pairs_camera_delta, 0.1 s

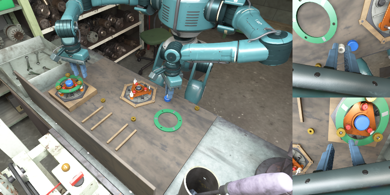R -294 -106 826, 0 70 71, -95 -22 22, 33. L 99 -14 804, 0 71 71, -27 -68 68, 15. Base. Camera 650, 0 -70 -71

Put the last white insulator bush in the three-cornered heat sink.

R: position x=+0 y=+0 z=+0 | L: position x=-40 y=-32 z=+17 rotation rx=+0.5 ry=+3.3 rz=+3.1 grip=-15 | base forward=+0 left=+0 turn_left=+0.0
